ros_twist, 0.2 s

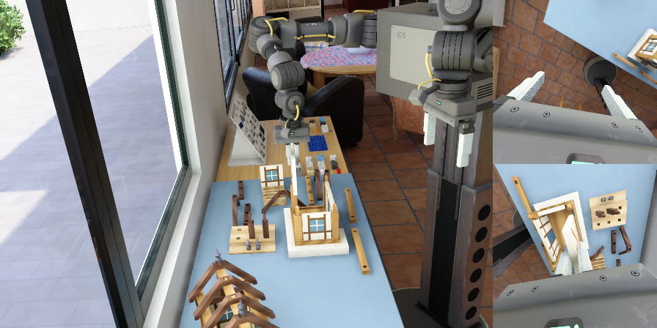R 469 -176 308, 0 0 -100, 87 -49 0, 11. L 442 401 539, 0 0 -100, -26 -97 0, 110. Base. Camera 1198 1054 978, -38 -82 -42, -89 45 -10

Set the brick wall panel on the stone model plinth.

right_twist: {linear: {x: 0.006, y: 0.024, z: -0.113}, angular: {x: 0.01, y: 0.00, z: 0.05}}
right_gripper: {position: 0.000}
left_twist: {linear: {x: 0.000, y: 0.000, z: 0.000}, angular: {x: 0.00, y: 0.00, z: 0.00}}
left_gripper: {position: 0.110}
cmd_vel: {linear: {x: 0.000, y: 0.000}, angular: {z: 0.00}}
